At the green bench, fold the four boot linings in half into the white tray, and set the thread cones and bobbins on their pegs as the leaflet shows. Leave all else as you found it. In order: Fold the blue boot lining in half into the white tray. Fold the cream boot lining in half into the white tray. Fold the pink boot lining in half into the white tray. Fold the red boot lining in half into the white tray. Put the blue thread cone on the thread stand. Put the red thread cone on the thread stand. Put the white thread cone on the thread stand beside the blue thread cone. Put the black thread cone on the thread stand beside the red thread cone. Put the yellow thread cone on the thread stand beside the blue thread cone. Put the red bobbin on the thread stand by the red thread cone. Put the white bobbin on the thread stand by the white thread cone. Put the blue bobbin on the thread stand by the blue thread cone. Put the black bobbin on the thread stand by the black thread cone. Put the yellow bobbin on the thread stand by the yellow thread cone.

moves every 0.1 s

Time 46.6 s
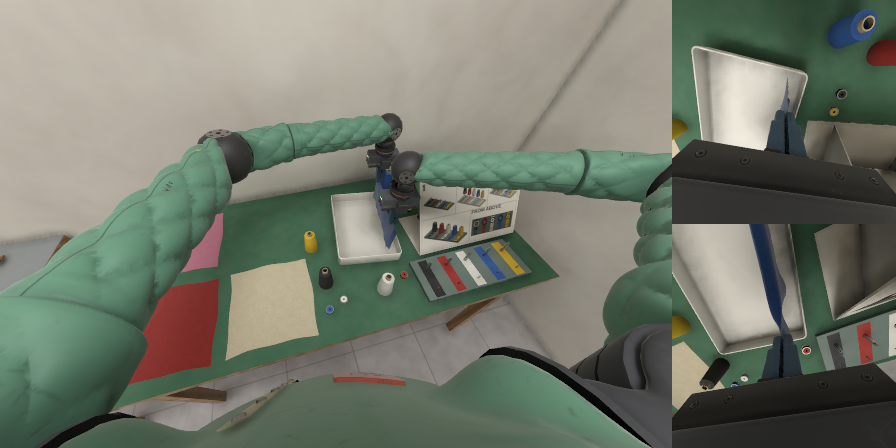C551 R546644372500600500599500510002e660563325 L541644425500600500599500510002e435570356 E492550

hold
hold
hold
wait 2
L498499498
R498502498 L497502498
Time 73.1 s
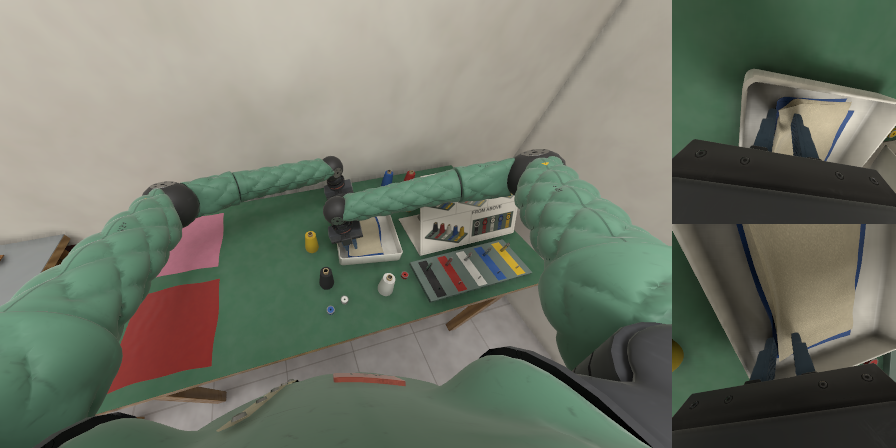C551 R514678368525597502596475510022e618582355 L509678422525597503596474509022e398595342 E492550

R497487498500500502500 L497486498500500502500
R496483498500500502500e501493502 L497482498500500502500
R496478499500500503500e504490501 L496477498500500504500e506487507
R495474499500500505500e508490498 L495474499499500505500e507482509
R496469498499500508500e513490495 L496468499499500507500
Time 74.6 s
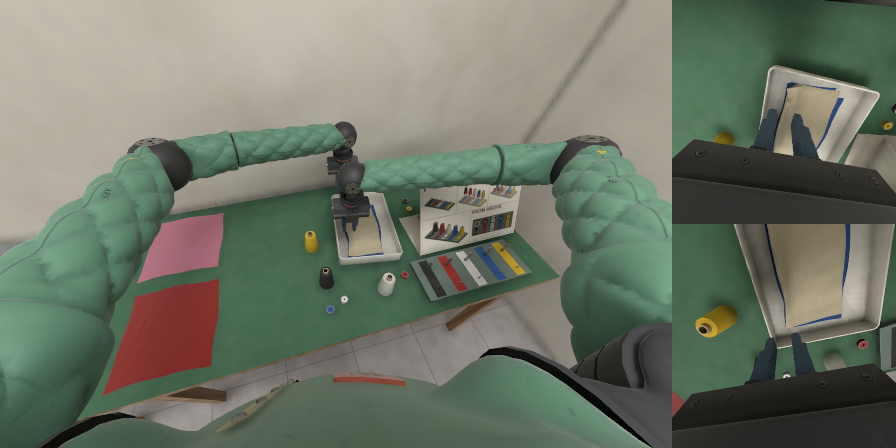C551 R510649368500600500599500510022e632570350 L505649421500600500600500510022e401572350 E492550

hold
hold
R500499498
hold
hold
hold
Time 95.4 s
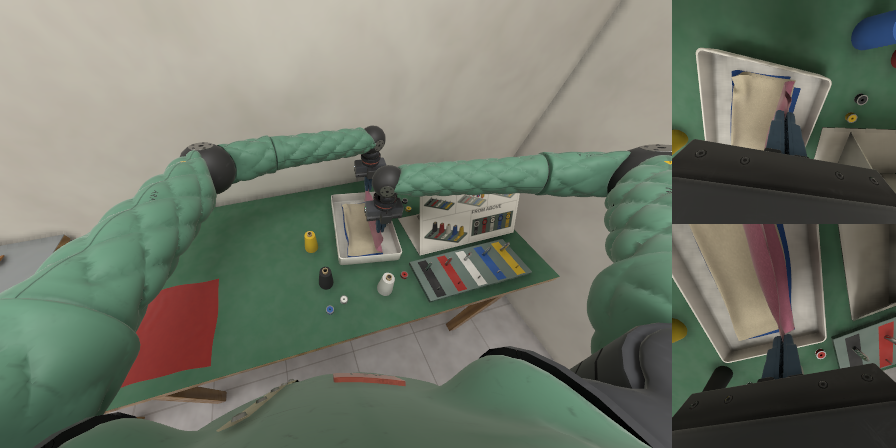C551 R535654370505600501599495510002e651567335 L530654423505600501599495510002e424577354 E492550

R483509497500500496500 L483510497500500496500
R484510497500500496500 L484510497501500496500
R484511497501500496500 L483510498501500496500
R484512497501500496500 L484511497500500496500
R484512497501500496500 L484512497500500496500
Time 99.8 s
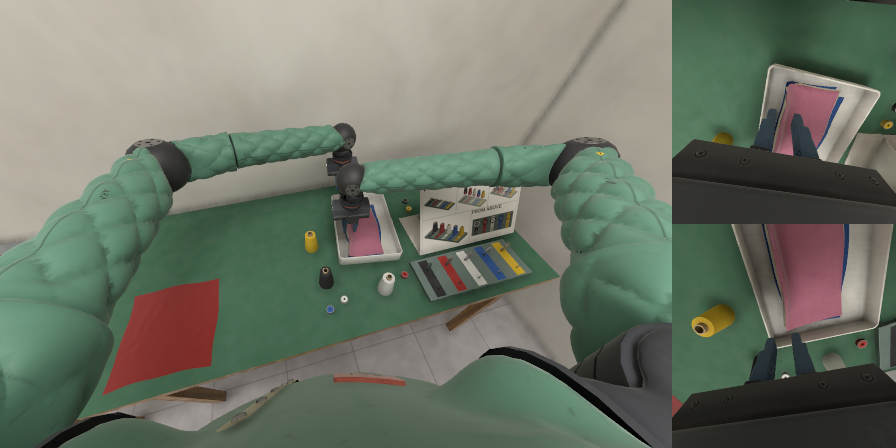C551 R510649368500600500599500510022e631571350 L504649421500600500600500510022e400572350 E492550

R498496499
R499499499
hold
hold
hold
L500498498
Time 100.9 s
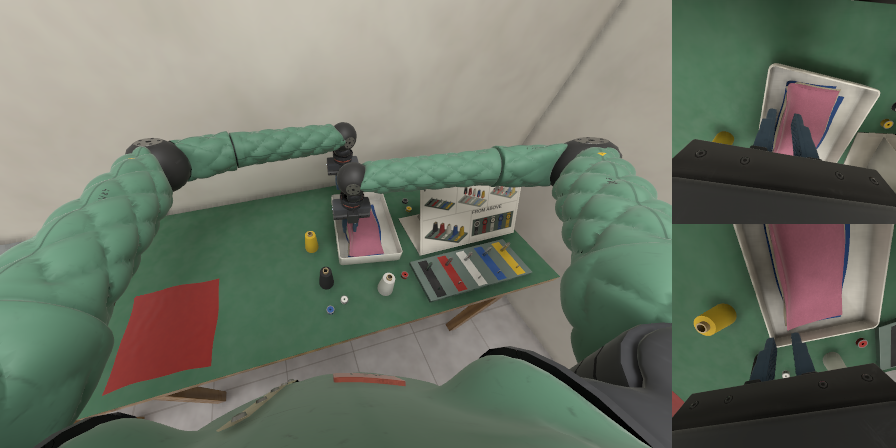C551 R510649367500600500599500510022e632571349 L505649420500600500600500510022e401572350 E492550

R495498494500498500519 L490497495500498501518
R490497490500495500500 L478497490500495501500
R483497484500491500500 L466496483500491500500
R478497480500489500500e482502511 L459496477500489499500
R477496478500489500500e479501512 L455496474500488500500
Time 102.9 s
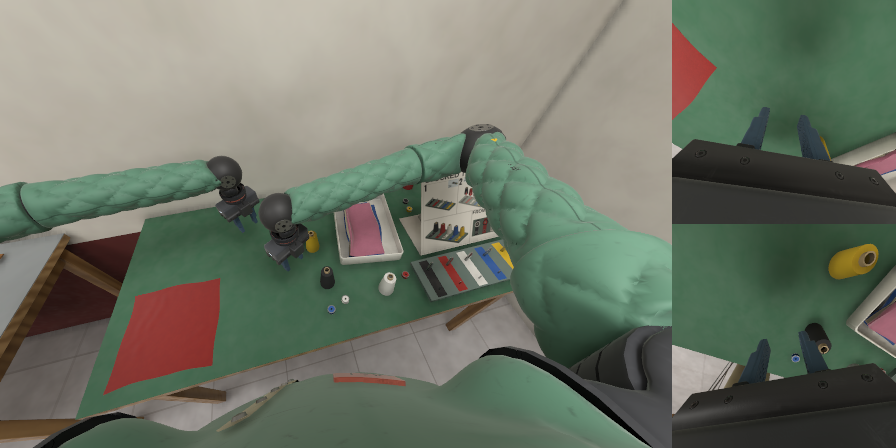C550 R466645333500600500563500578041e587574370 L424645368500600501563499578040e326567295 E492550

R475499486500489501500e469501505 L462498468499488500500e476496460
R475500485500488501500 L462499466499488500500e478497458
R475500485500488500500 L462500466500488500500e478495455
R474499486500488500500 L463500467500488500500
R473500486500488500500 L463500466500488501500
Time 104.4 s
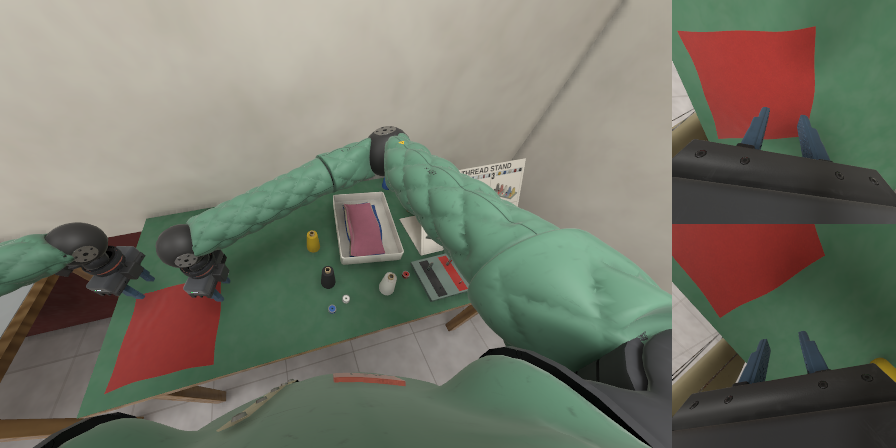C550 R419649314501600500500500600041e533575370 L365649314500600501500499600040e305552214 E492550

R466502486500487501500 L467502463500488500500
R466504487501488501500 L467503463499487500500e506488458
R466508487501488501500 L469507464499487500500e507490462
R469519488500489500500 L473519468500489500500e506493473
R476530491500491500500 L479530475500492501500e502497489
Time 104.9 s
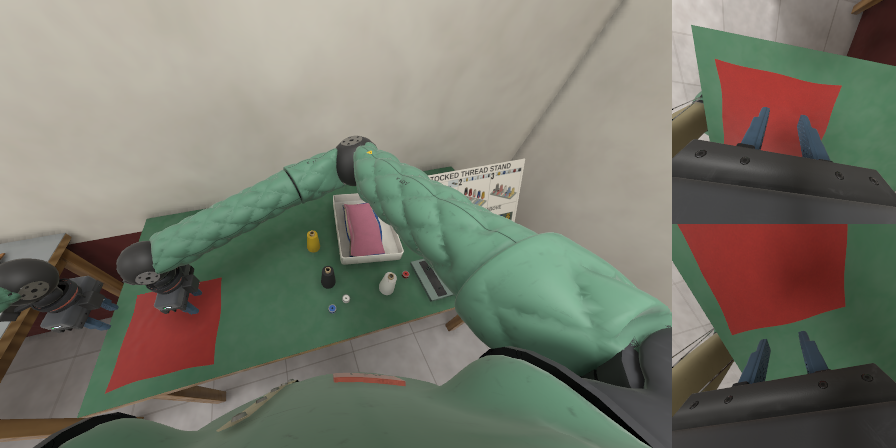C550 R402656308501600500479500598041e514578365 L349656297501600500479500598040e309545191 E492550

R488536495 L489536486500496501500
R496536498500498501500 L497536495500498500500
R501530501 L501530499
R502525499 L502525499
R502518498e495510495 L501517499
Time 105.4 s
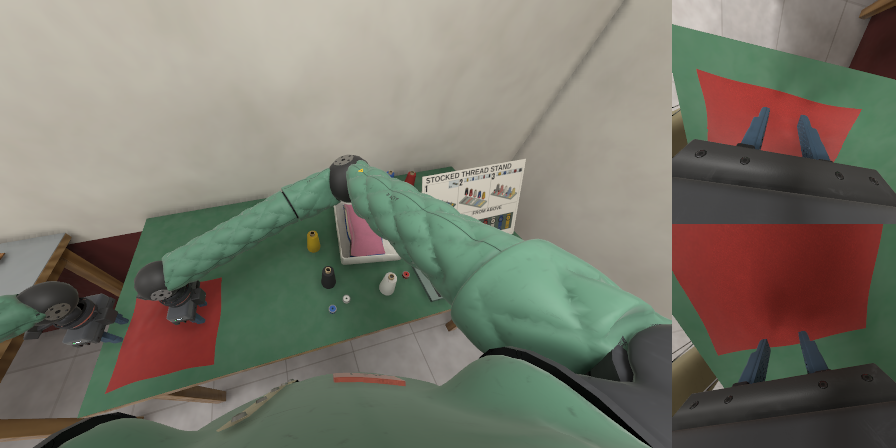C550 R400673306500600500475501597041e510588360 L347673294500600500476500597040e308547196 E492550

R501512498 L501511498
R500505499 L501505498
L501501499
hold
hold
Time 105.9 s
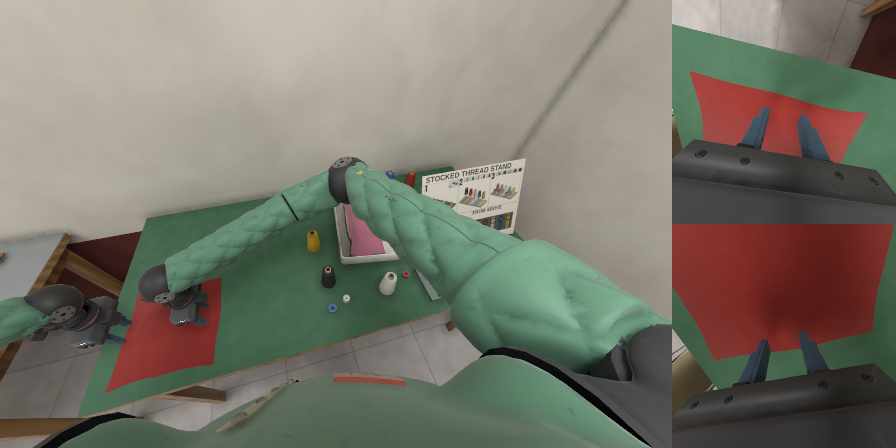C550 R399676307500600500475500597041e510589360 L347676294500600500476500597040e308548198 E492550

hold
hold
R502499499 L501498500
R503498500 L502498500
L502498500
hold
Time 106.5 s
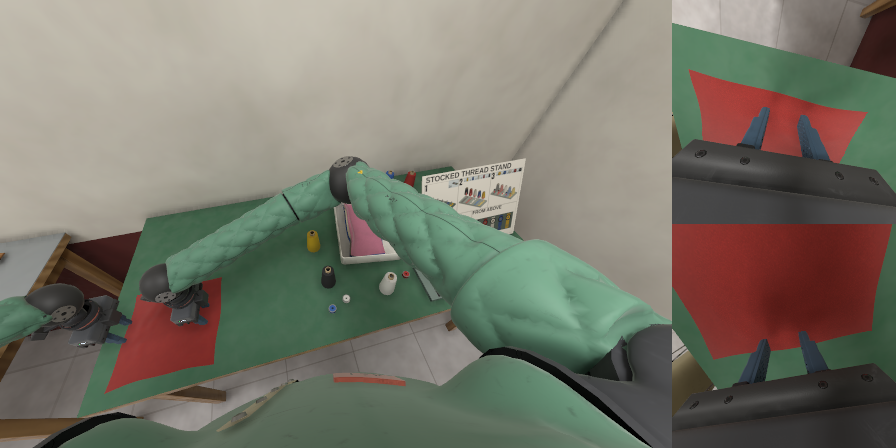C550 R400675307500600500475500597041e510588360 L347675294500600500476500597040e308548198 E492550

R501499499
hold
R501501499 L501501499
R501506499 L502506498
R501510499 L502509497
R500511499 L502510498
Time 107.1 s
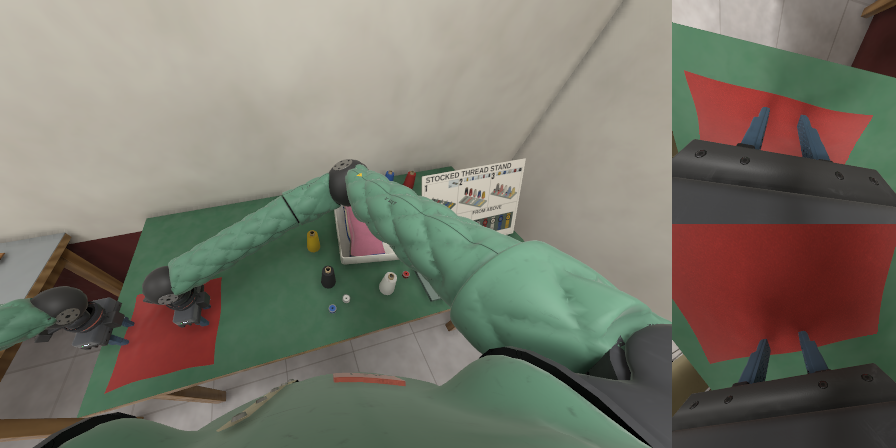C550 R400679307500600500475500597041e510590359 L347679294500600500476500597040e307548200 E492550

R500510499 L502510498
R501508499 L502508498
R501505499 L501505499
R501504499 L501503499
L501502499
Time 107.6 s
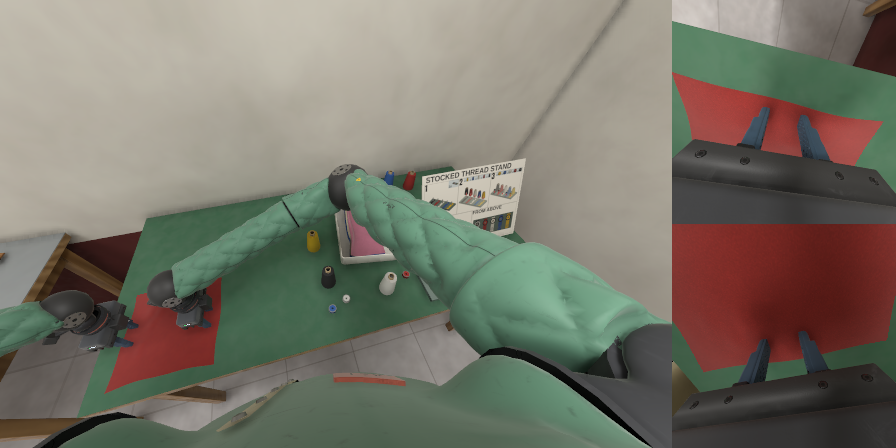C550 R400683307500600500475500597041e510593358 L347683294500600500476500597041e307550202 E492550

R502500499
hold
hold
R501500499500500500497 L501500499500500500497
hold
hold
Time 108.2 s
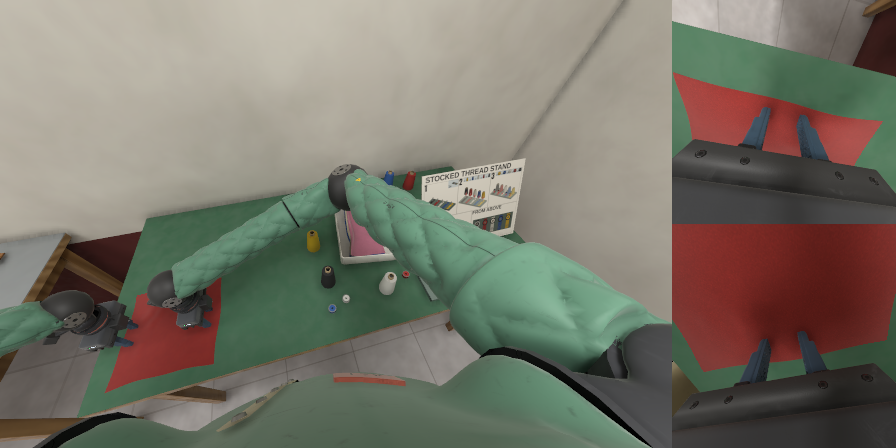C550 R399683307500600500475500597039e510593358 L347683294500600500476500597039e307550202 E492550

R501500499500500500497 L501500499500500500497
hold
R501500499500500500497 L501500499500500500497
hold
R501500499500500500497 L501500499500500500497
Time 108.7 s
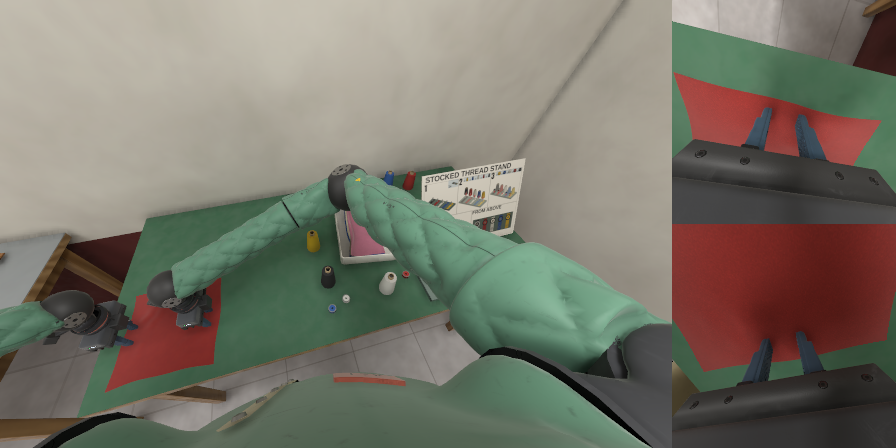C550 R399683307500600500475500597032e509593358 L347683294500600500476500597032e307550203 E492550

hold
R501500500500500500497 L501500499500500500497
hold
R502500499500500500497 L502500499500500500497
hold
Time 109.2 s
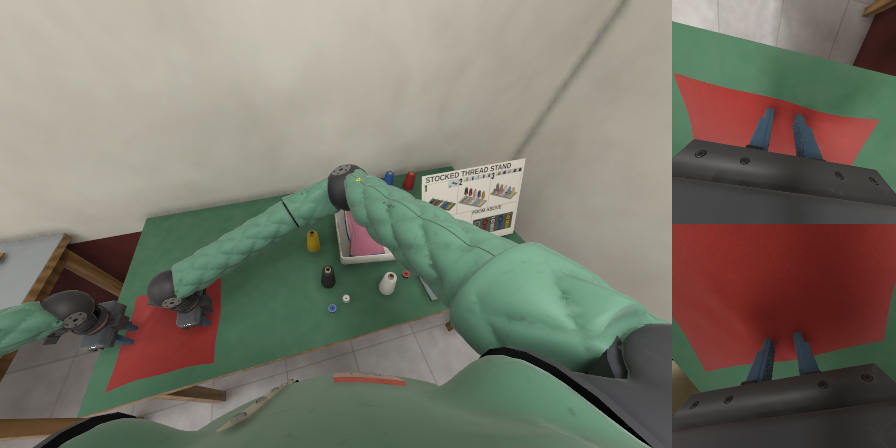C550 R399683307500600500475500597028e509593358 L347683294500600500476500597028e307550203 E492550

R501500499500500500497 L501500499500500500497
hold
R501500499500500500497 L501500499500500500497
hold
R501500500500500500497 L501500499500500500497
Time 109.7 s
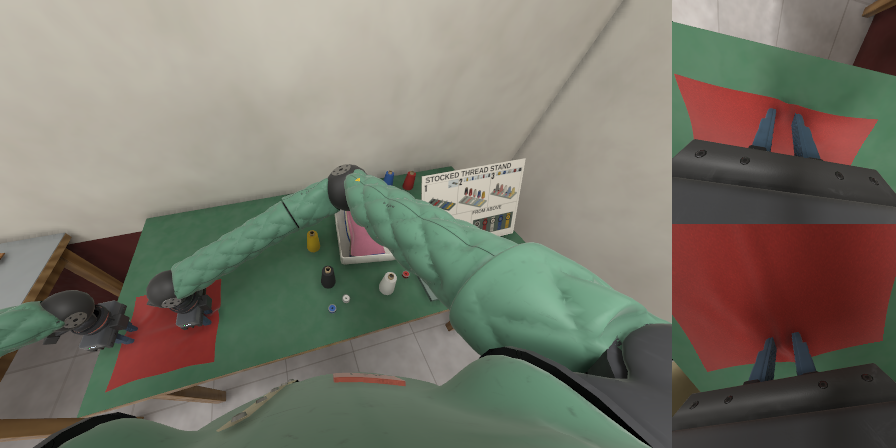C550 R399683307500600500475500597021e509593358 L347683294500600500476500597022e307550203 E492550

hold
R501500499500501500497 L501500499500499500497
hold
R502500499500500501497 L501500498500500500497
hold
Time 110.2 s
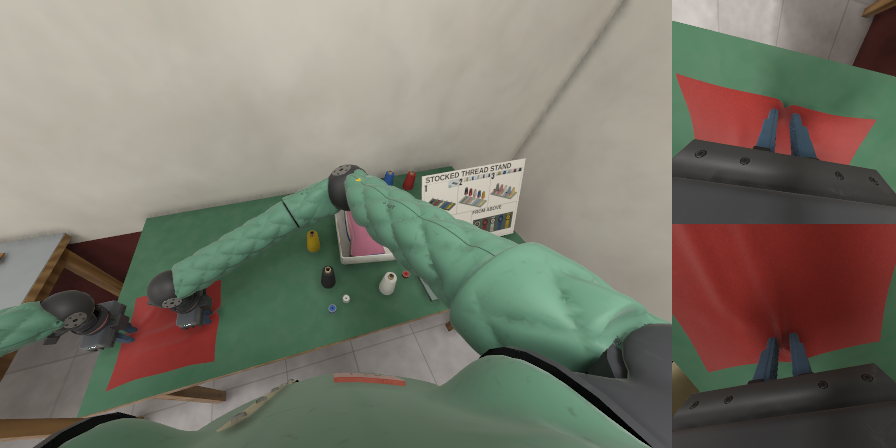C550 R399683307500600500476500597017e510593358 L347683294500600500476500597018e307550202 E492550

R501500499500500500497 L501500499500500500497
hold
R501500500500500500497 L501500499500500500497
hold
R502500500500500500497 L501500499500500500497
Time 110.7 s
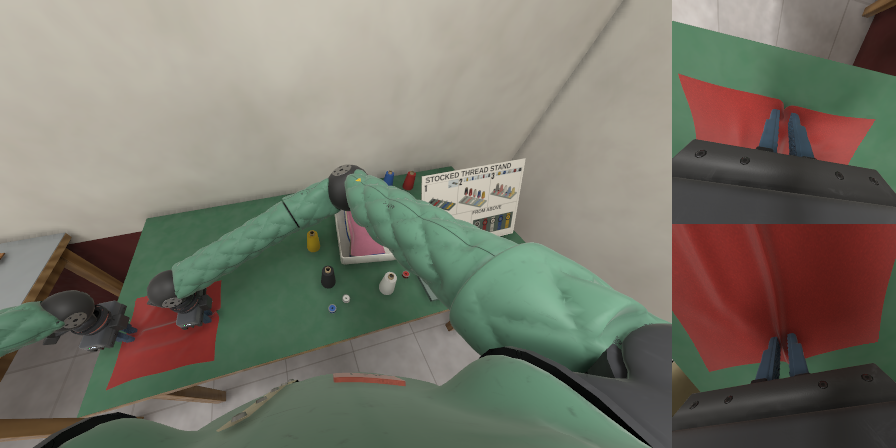C550 R399683307500600500476500597010e510593358 L347683294500600500476500597012e307550203 E492550

hold
R501500499500500500497 L501500499500500500497
hold
R502500499500500500497 L501500499500500500497
hold
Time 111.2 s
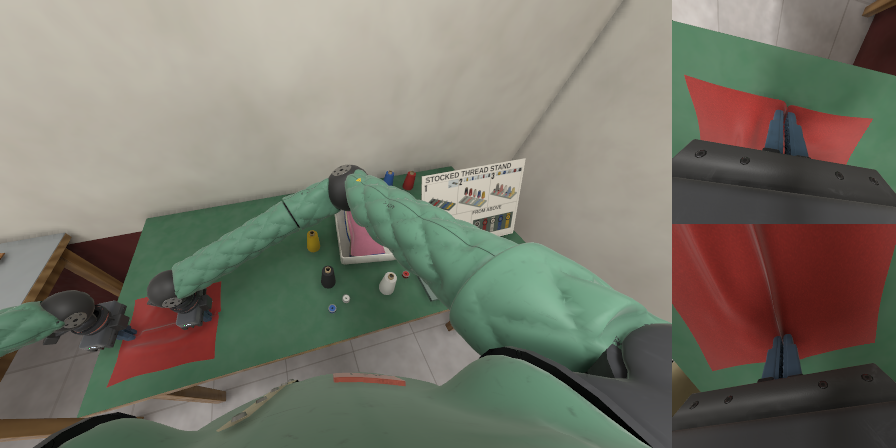C550 R399683307500600500476500597002e510593358 L347683294500600500476500597005e307550203 E492550

L501500499500500500497
hold
hold
R501500500500500500506
hold
L501500499500500500506
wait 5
R502495499 L501495499
R502488499e496493501 L501488499
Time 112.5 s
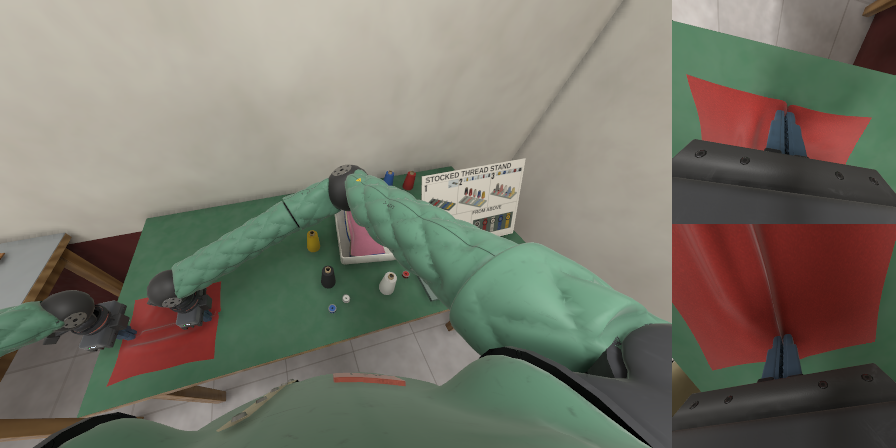C550 R400682307500600500476500597002e510593358 L347682294500600500476500597002e307549202 E492550

R501479500 L501479499
R501472499 L501472499
R502466499 L501466498
R503460499 L502460499
R505459499e499479506 L504459500e503495484
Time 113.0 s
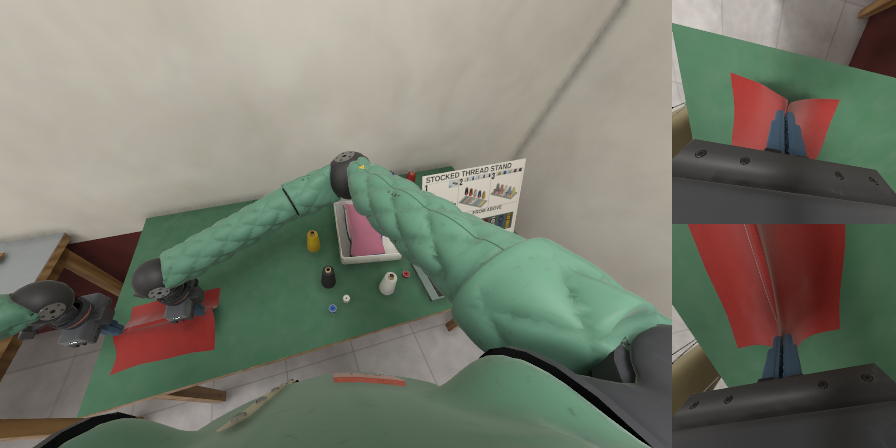C550 R400669307500600500476500597002e511585361 L348669293500600500476500597002e309545193 E492550

R507459499500501499500 L506459501500501500500e504498486
R508459500500502500500 L507459502
R511461499500502500500 L509461502500502500500
R511469498 L510469501
R509477499500501499500 L508477501499502500500
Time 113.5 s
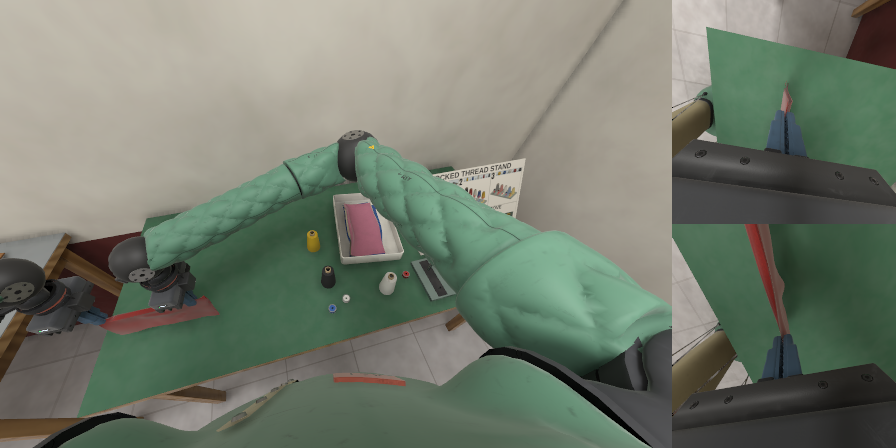C550 R404647306499600500478500598002e514574366 L351647295500600501478500598002e311542185 E492550

R505488499 L505488501
L502496500
R501499499
hold
hold
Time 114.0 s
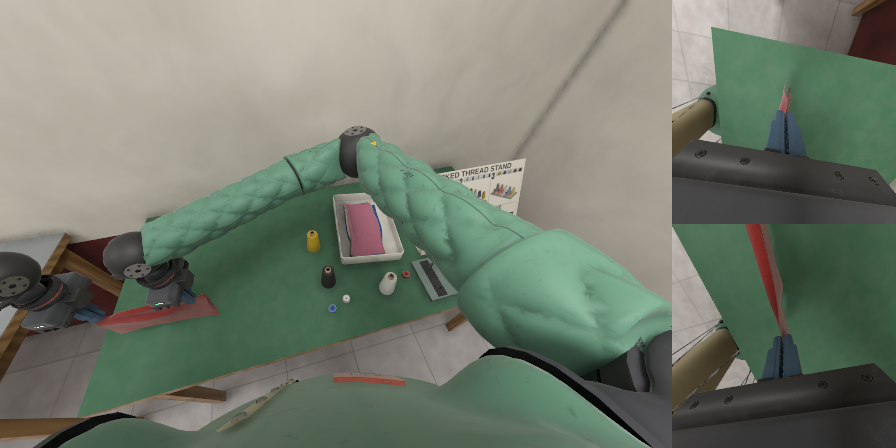C550 R405644306500600500479501598002e515573366 L352645295501600500480500598002e311542185 E492550

hold
hold
R502499499
hold
R502499499
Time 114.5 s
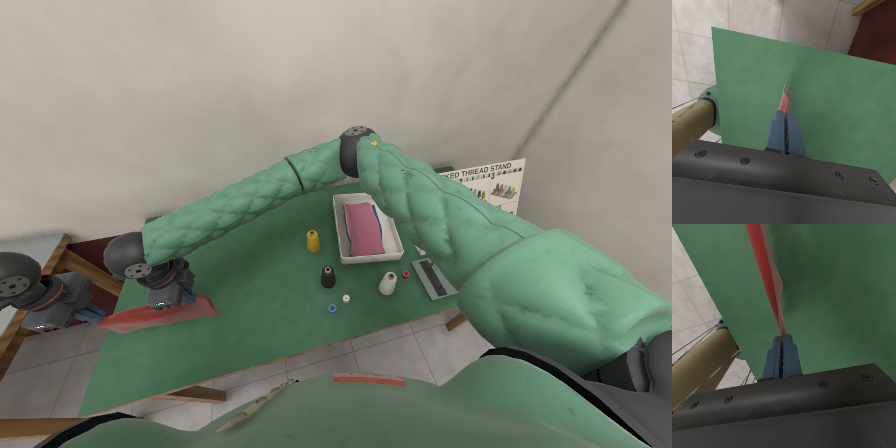C550 R405644306500600500479500598002e515573366 L352644295501600500480500598002e311542185 E492550

L501498499
hold
hold
hold
hold
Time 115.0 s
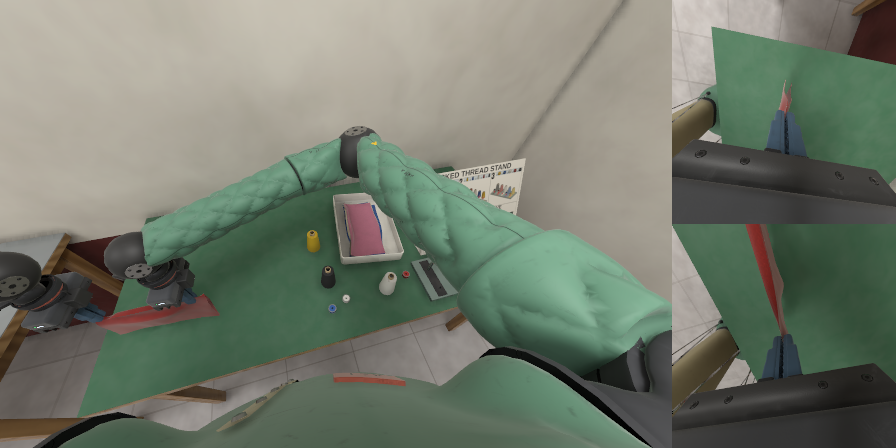C550 R405645306500600500479500598002e515573366 L352644295501600500479500598002e311542185 E492550

hold
hold
R509495504500502500500 L507495507500502501500
R517491509500505500500 L515491517500504501500
R526487515500507500500 L523486528500506500500
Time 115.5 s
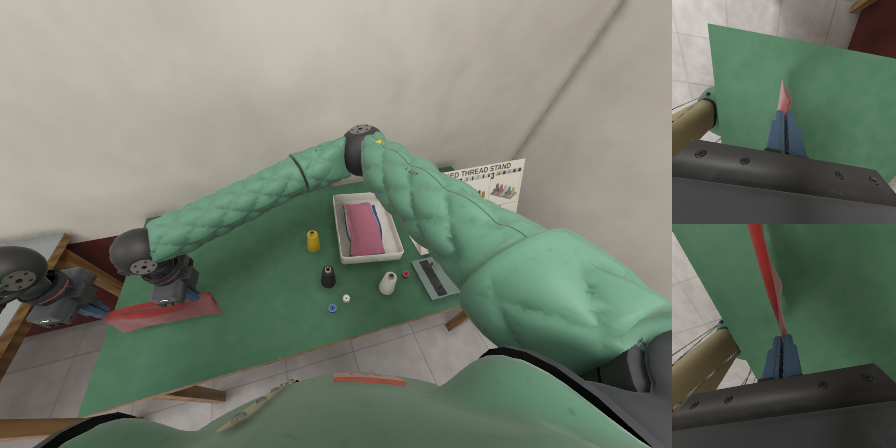C550 R407644308500600500481500598002e519572368 L354643297500600500481500598002e310543190 E492550

R532483520501509500500 L530483535500508500500
R535481521500509500500e534488511 L533482539500510500500
R534482520500509500500 L533483538501510500500
R533482520500509500500 L532482537501509500500
R532483519500509499500 L532482536500509500500
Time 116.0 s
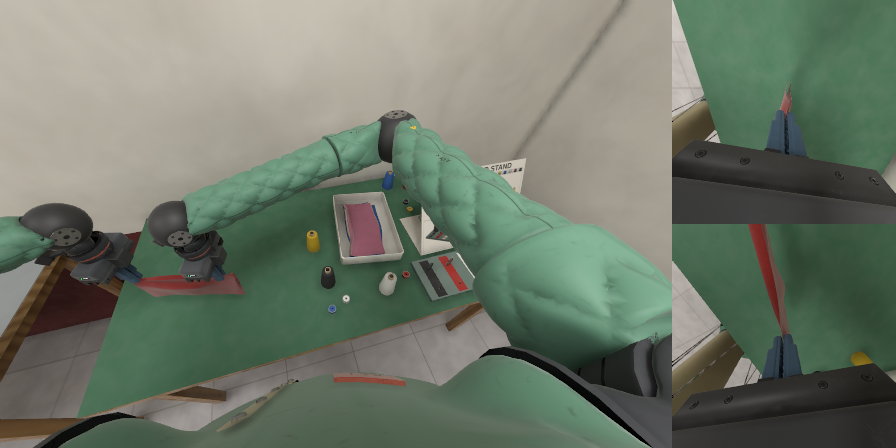C550 R425634319499600500499500600002e539566373 L371634318500600500499500600002e305551214 E492550

R532483519500509499500 L532482536500509500500
R533482520500510500500 L534482538500510501500e501508561
R532483520500510500500 L534483537500510501500
R532483519500509500500 L534482538501509500500
R532484518500509499500e533490501 L535485536501509500500
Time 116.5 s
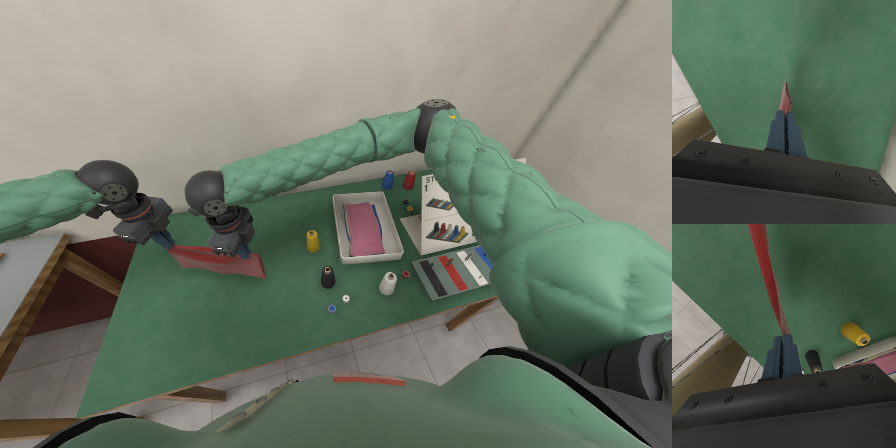C550 R442625330499600500516500599002e559561375 L388625338500600500516500599002e306555244 E492550

R532486516500510499500e533490500 L535486534500510500500
R532488516500510500500e536492499 L538488534500511500500
R533491514500510500500e535498497 L538490533500510500500
R535491514500511500500e538497496 L541491533501511500500
R535493512500511500500 L542493532501511500500
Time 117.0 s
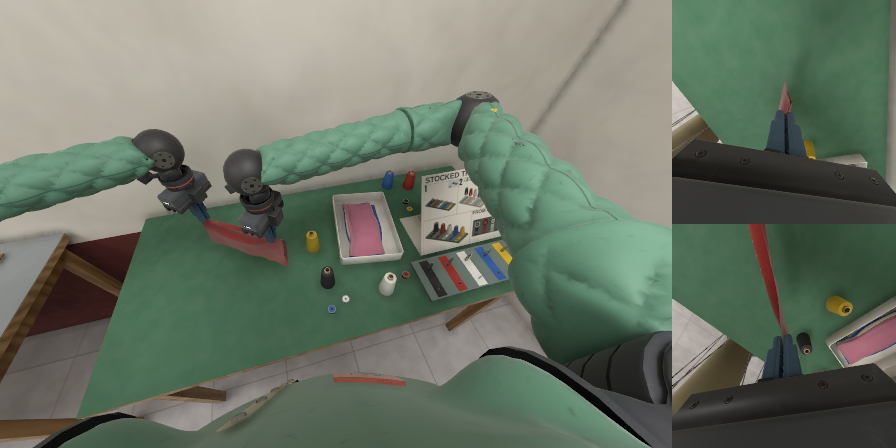C550 R458620338500600500535500594002e579557373 L408620357500600500535500594002e314556273 E492550

R535496511500511500500 L543496530500511500500
R534497510500511499500 L544496529500511500500
R534500509500512499500 L545499528501512500500
R534501508500512500500 L545500527501512500500e532504549
R534501507500512500500 L546501526501511500500e535504548
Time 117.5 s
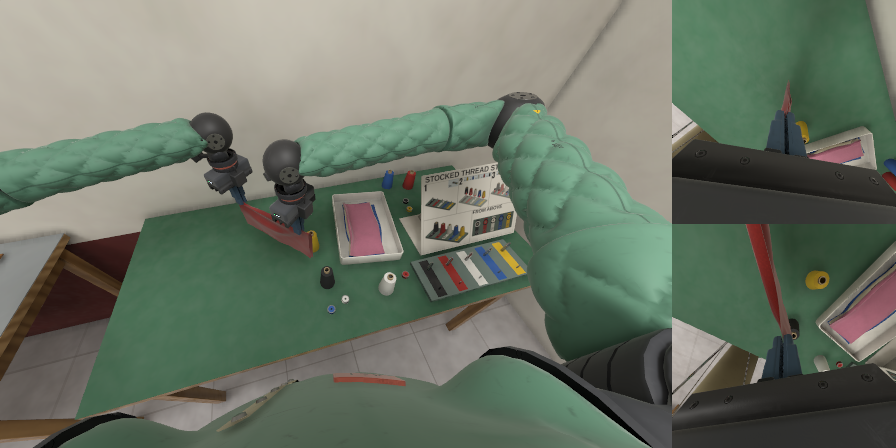C551 R476620344500600500554500584002e599557369 L430619373500600500554500584002e328559299 E492550

R534501508500512500500 L547501526501511500500e536504546
R533501508500511500500 L546502525500512500500
R532501508500511499500 L546501525500512500500
R531501508500511499500 L546500524501511500500
R531502508500512500500 L547501524501511500500e542503538
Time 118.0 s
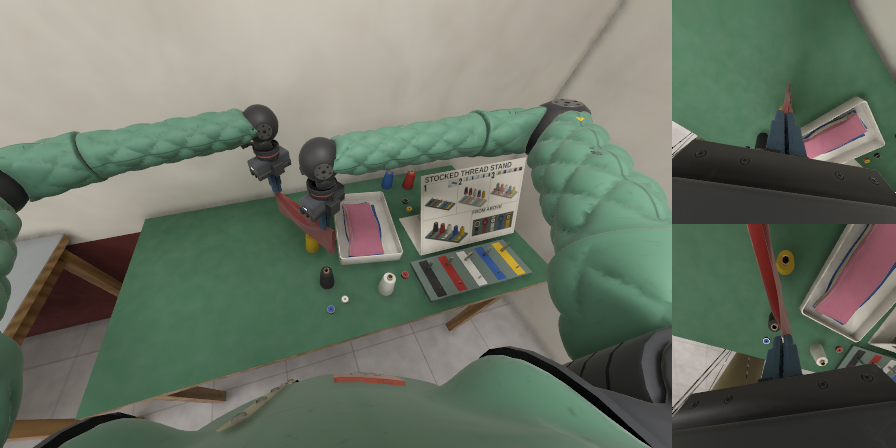C551 R492621349500600500570500571002e617557361 L454621387500600500571500571002e347561321 E492550

R532501509500512500500 L547501524501511500500
R531501510501511500500e531499483 L547500523501511500500
R530501510501511500500e528498483 L547501523501512500500
R529501510500512500500 L547501523500512500500
R528501510500511500500 L546501521500511500500
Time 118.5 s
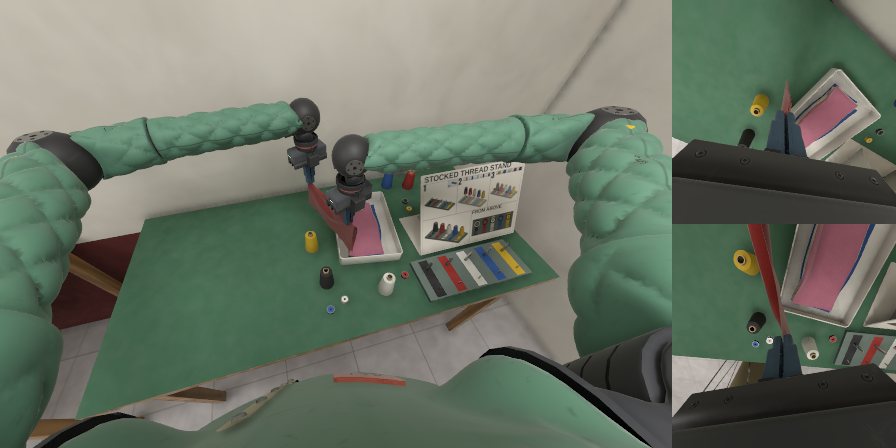C551 R507622354500600500583500556002e634557351 L477622398499600500583501555002e369561338 E492550

R528501511500511499500 L546501521501511499500
R527501511500511499500 L546501521501511499500e550504523
R527501511500511500500 L546501520501511500500e552500522
R527501512500512500500 L546500519501511500500
R527501512500512500500 L546501519501511500500
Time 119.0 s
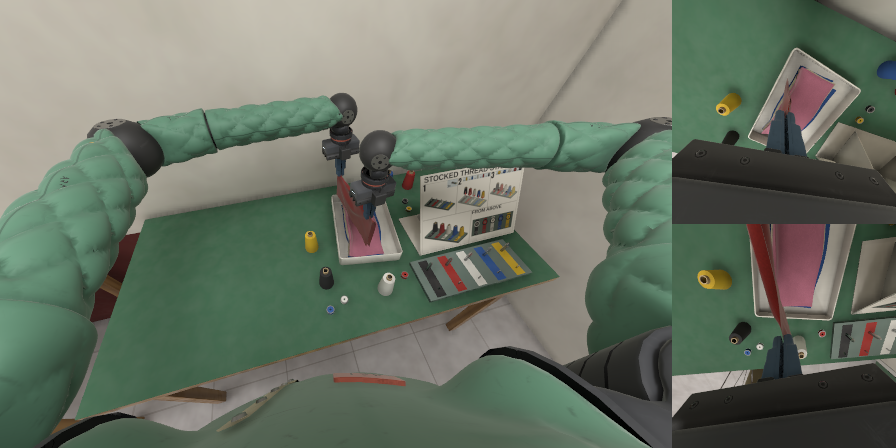C551 R524624361500600500594500535002e647557340 L505624411499600499594501535002e394561350 E492550

R526501513501511500500 L547500520501512499500
R526502513501511499500e518498484 L547502519501512499500
R527504514500511499500e517498484 L547504518501511500500
R526507513500510500500 L545507516501510500500
R523514510500508500500 L538514512501508500500e552510504
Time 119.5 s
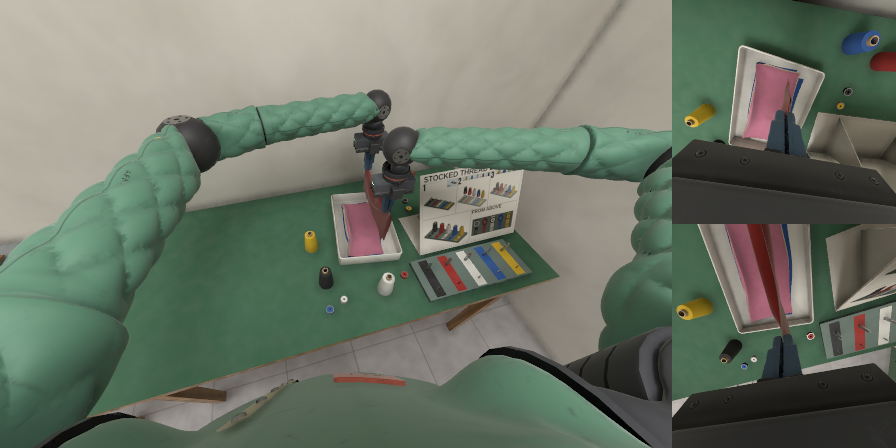C551 R538627369500600500599500515002e657556330 L530626422500600500599501515002e422563356 E492550

R519520506500506500500 L529521508501505500500e545512502
R514523503 L518523504e534515500
R509522501 L510521501500501499500e523516498
R505517500 L506517499
R503512499 L504512499
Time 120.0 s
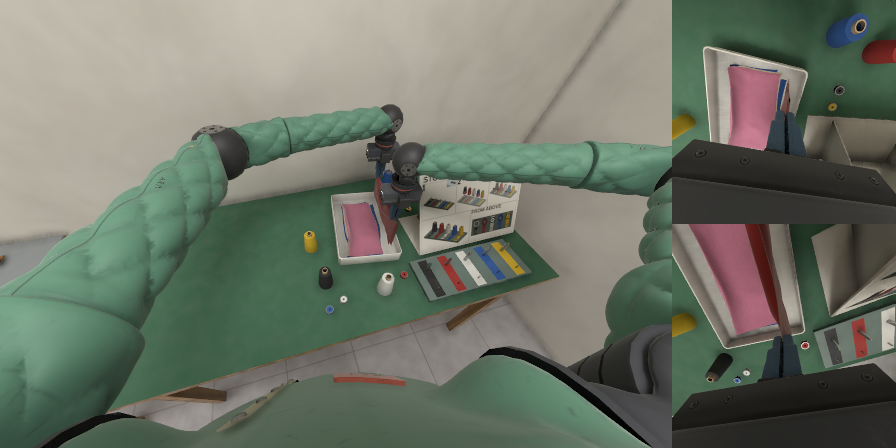C551 R545638371500600500599500510002e660560325 L540638425500600500600500510002e433568356 E492550

R502506498 L502506499
hold
hold
hold
hold
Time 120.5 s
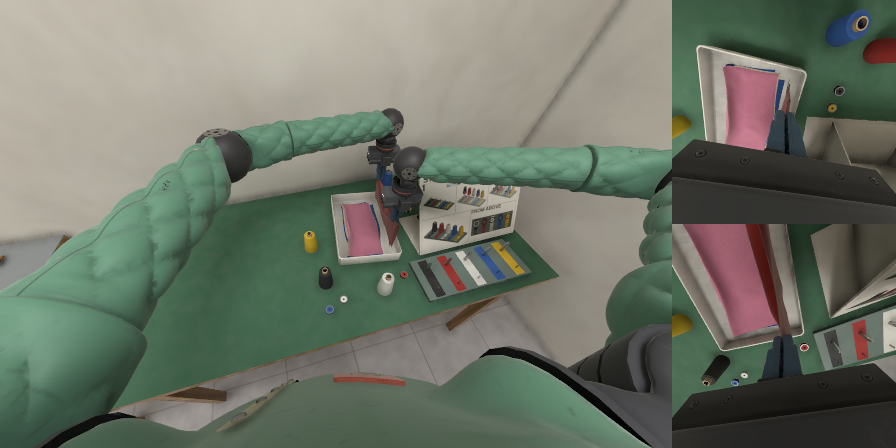C551 R546640371500600500599500510002e661561325 L541640425500600500600500510002e434570356 E492550

hold
R498498499
R496498499 L497498498
hold
hold
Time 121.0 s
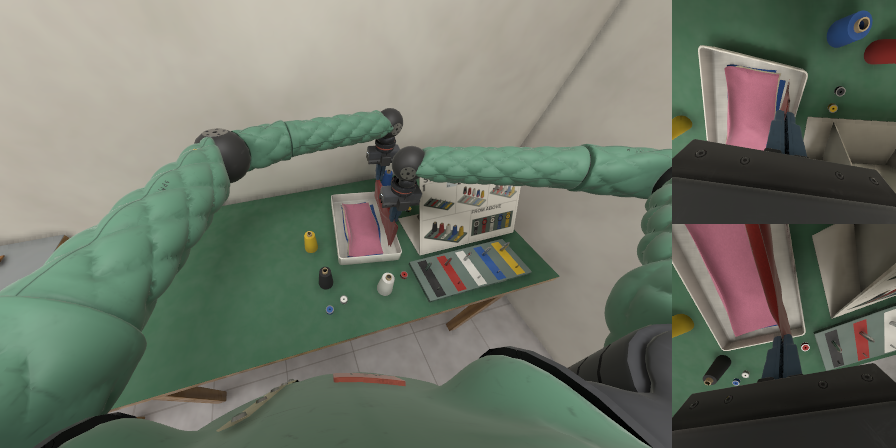C551 R546640371500600500599500510002e660561325 L540640425500600500600500510002e434570356 E492550

hold
hold
hold
hold
hold
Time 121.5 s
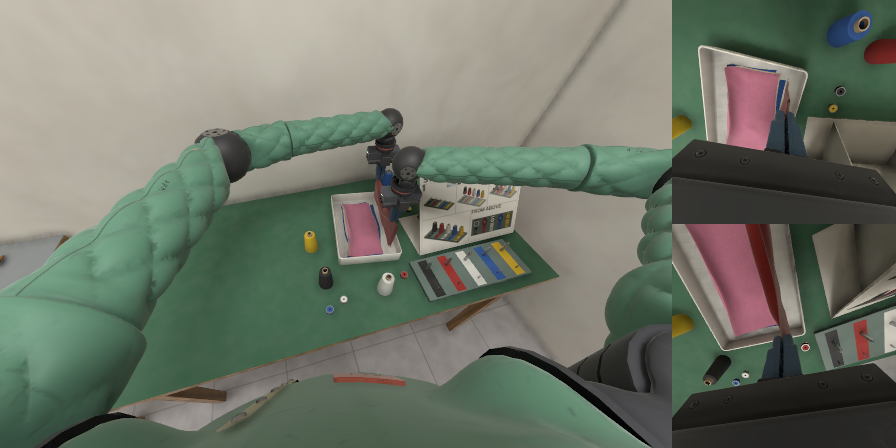C551 R546640371500600500599500510002e660561325 L540640425500600500600500510002e434570356 E492550

hold
hold
hold
hold
hold
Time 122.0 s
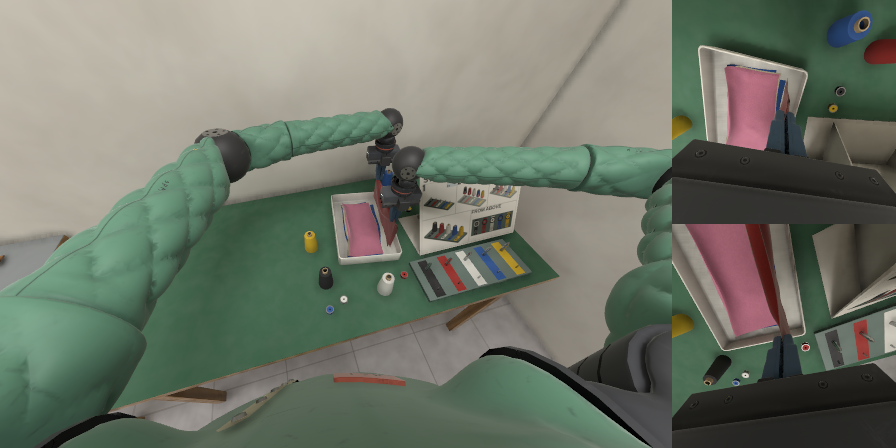C551 R546640371500600500599500510002e660561325 L540640425500600500600500510002e434570356 E492550

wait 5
R496502498 L497502498
R494507498 L494507498
R491512498 L491512498
R488515498500500499500 L488514498
R486516497 L486515497501500499500
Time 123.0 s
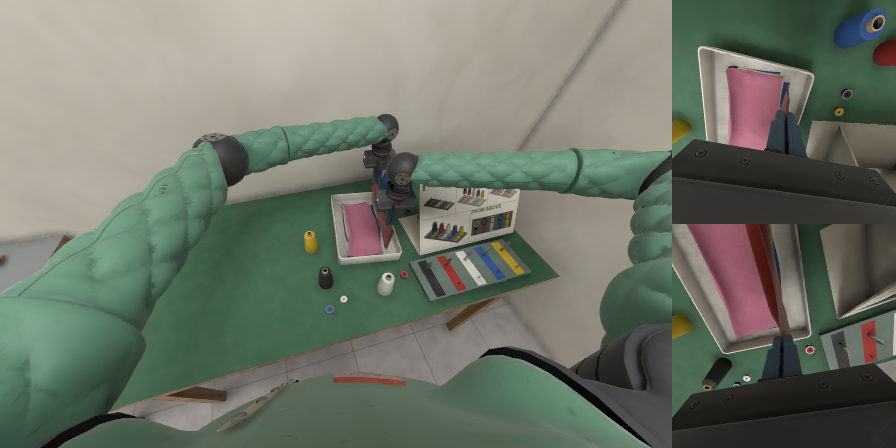C551 R542646371500600500599500510002e657564329 L537645424500600500600500510002e431573355 E492550

R485514497501500498500 L485514497501500498500
R484513497501500498500 L484513497500500497500
R483512497501500497500e481507518 L483511497500500497500e491511497
R482510497500500497500 L482510497500500497500e490510497
R481509497500500496500 L481510497501500496500e486511496
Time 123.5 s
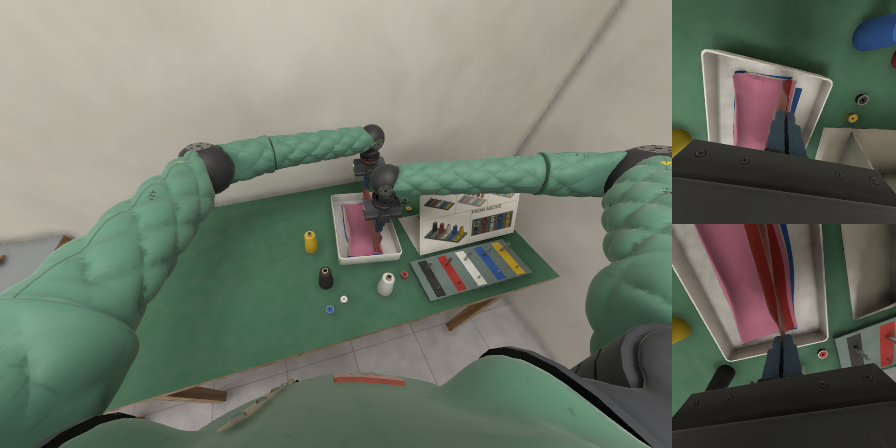C551 R534653370505600501599495510002e649568337 L529653423504600500599496510002e421577353 E492550

R482510497500500496500 L482510497501500496500
R482510497501500496500 L482510497500500496500
R483510497501500496500 L483510497500500496500
R483511497501500496500 L483511497501500496500
R484511497501500496500 L484511497501500495500
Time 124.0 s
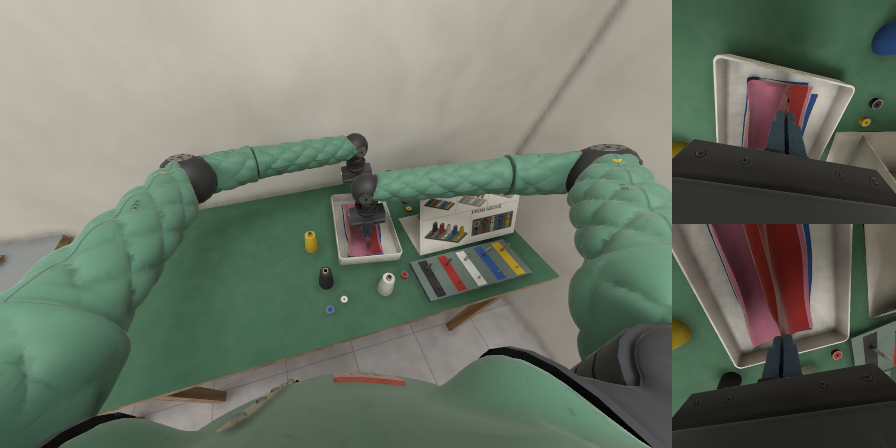C551 R525660369512599501599488510002e638573345 L520660422512599501599488510002e410582350 E492550

R484512496501500495500 L484511497500500495500
R484513497500500495500 L483512498500500495500
R484513498500500496500 L485513497501500496500
R485513497501500496500e475509513 L485514497501500496500
R485513497501500496500e475508513 L486513497501500496500
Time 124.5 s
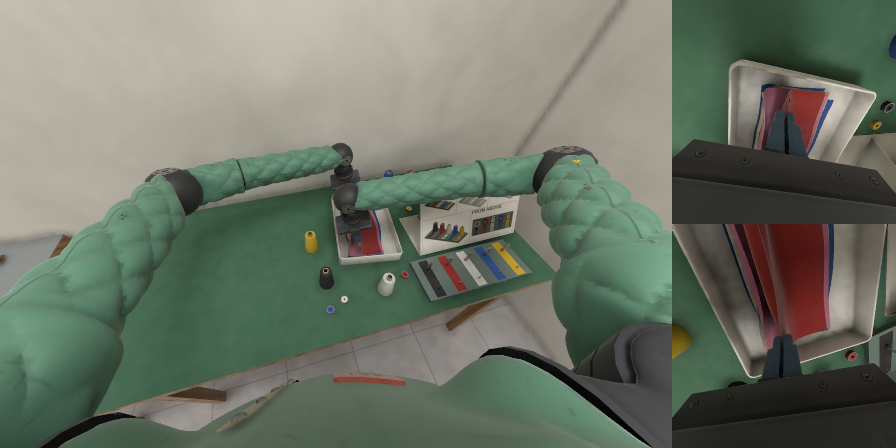C551 R517667368520598502597480510002e626578352 L513667421520598502597480510002e401589346 E492550

R487512498501500497500 L486513498500500496500
R489511498500500497500 L489511498500500497500
R492509498 L492509498e500506497
R493508498500500498500 L493507498501500498500
R495506498 L494504499
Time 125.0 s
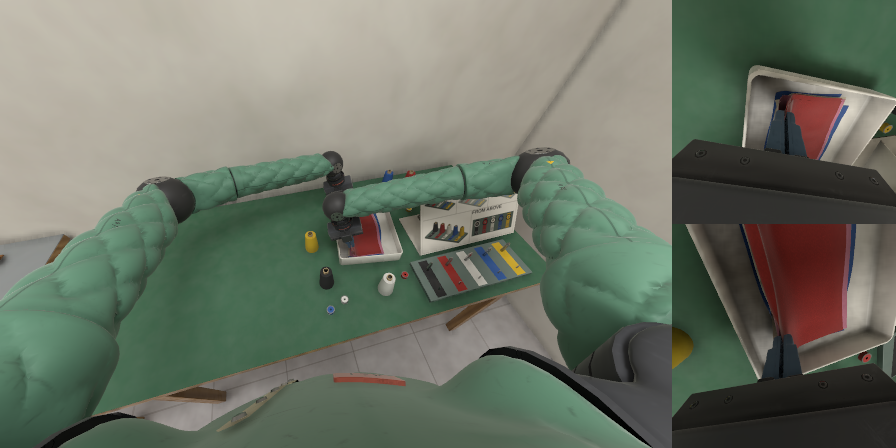C551 R513673368525597502596475510002e618581355 L507673421525597503596475509002e396592343 E492550

R495504498 L496504498
L498501499
hold
hold
hold
hold
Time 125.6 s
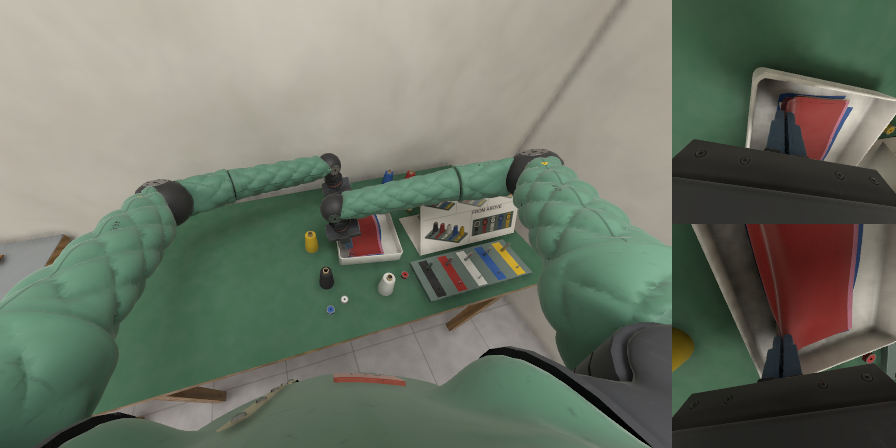C551 R512675368525597502596475510002e617582356 L506675421525597503596474509002e395593342 E492550

hold
R499499499500500499520 L499498498500500500520
hold
hold
hold
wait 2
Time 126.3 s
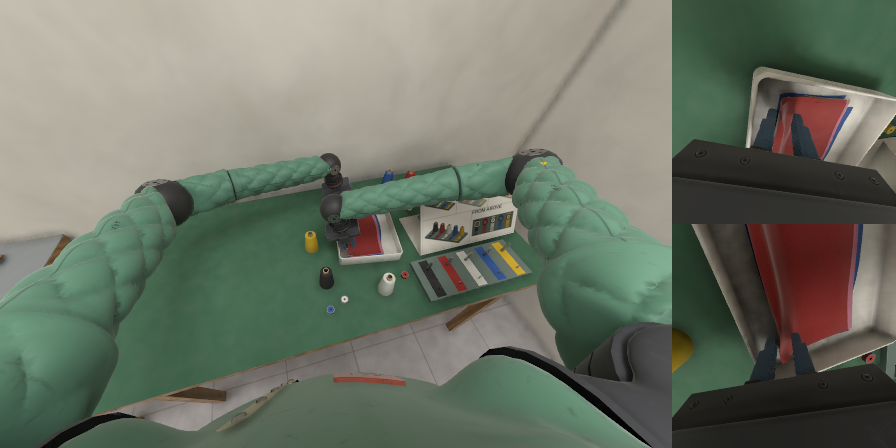C551 R512675368526597502596474510022e616582356 L506675421525597503596475509022e395593342 E492550

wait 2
R499497499 L499498499
R498494498500500501500 L498494499
R498490498 L498490499500500501500
R497485499500500502500 L497484499500500502500
R496480499500500503500 L497480498500500503500
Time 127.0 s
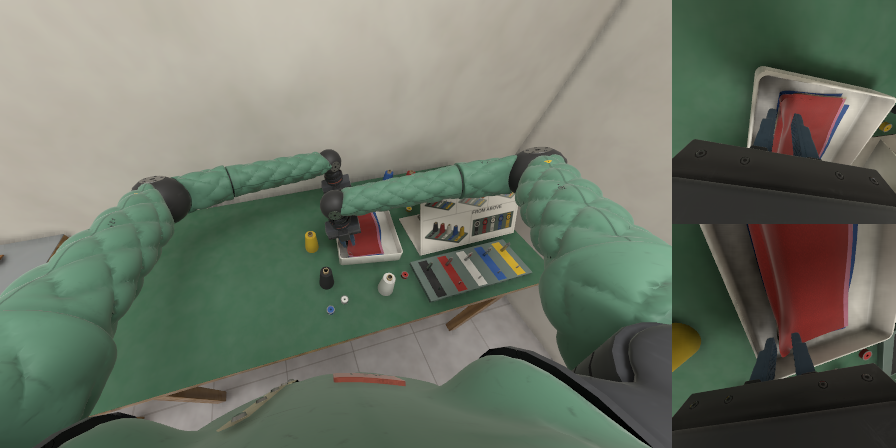C551 R511670368523597502597476510022e618581356 L506670421523597503597476509022e395591343 E492550

R495475498500500505500 L495475498499500505500
R495471498499500508500e511488497 L495470499499500508500
R495465498499500511500 L495464498499500511500
R495462499499500513500 L495461498499500513500
R495467498499500512500 L496466498499500512500e518474512
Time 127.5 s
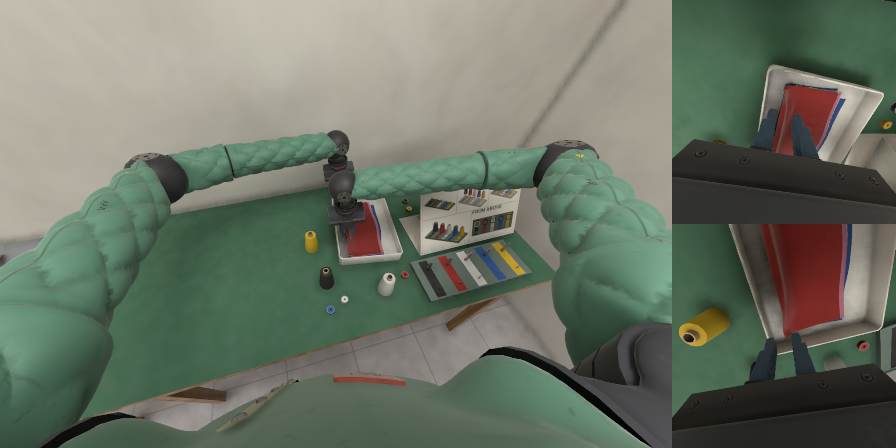C551 R508654368506600501599494510022e627575352 L503654421506600501599494510022e397579347 E492550

R496476498499500509500 L496476499499500509500e516481509
R497487499 L497487499
hold
hold
hold
